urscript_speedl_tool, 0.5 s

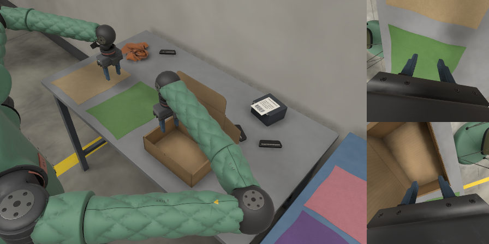R -49 873 831, 0 100 0, -82 0 -57, 51. L -328 898 1187, 0 100 0, 69 0 72, 51. Base. Camera 1052, 0 72 70, 100 -1 0

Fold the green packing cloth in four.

speedl(in_tool([0.000, -0.001, 0.000, 0.00, 0.00, 0.00]), a=5) # right
rq_move(137) # right
speedl(in_tool([-0.156, 0.025, 0.000, 0.00, 0.00, 0.12]), a=5) # left
rq_move(137) # left
set_base([-0.009, 0.073, 0.124])
